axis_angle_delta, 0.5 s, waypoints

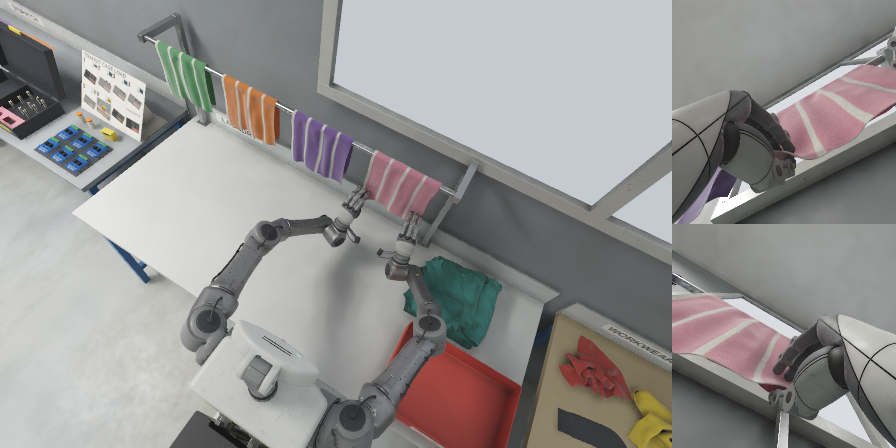R 815 -105 378, 88 13 46, -47 1 88, 19, tips 16 34 134, 25 69 136, 7 69 135, -11 69 131. L 820 90 367, 87 -15 47, 48 -1 -88, 4, tips 18 -45 130, 24 -62 133, 6 -68 134, -11 -66 131. Base. Camera -21 -129 1461, 51 19 -84, 50 -86 11

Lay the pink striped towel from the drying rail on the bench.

right gripper: 1.9; thumb: 0.0 0.2 -0.1; index: -0.1 -0.2 -0.1; middle: 0.0 0.0 -0.1; ring: 0.0 -0.1 0.0
left position: 0.0 0.0 0.0; gripper: 0.8; thumb: -0.1 0.3 0.2; index: 0.0 -0.2 0.1; middle: 0.0 0.1 0.1; ring: 0.0 0.2 0.0
